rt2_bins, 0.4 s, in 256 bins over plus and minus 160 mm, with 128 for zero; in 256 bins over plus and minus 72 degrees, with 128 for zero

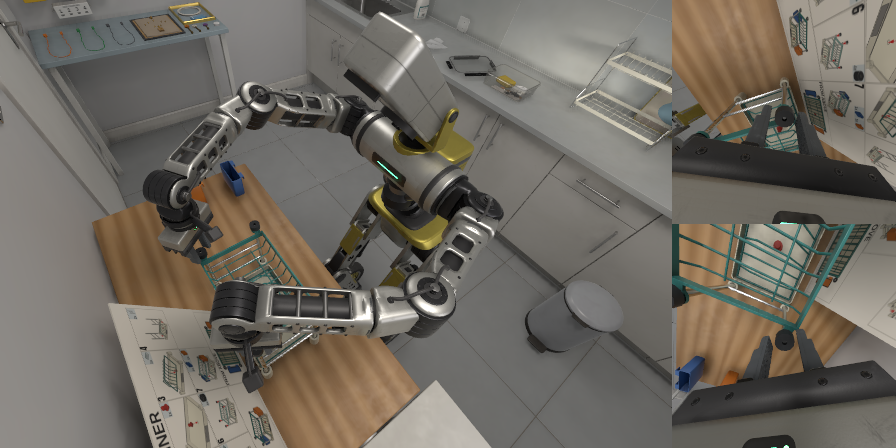R 575 -114 218, 0 -1 -100, 80 60 -1, 35. L 576 155 217, 0 0 -100, 85 -53 0, 35. Base. Camera 590 359 852, -41 -45 -79, -80 60 7

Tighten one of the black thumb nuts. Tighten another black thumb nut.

0 128 128 128 129 128 213 175 128 127 129 128 128 213 175 128 128 128
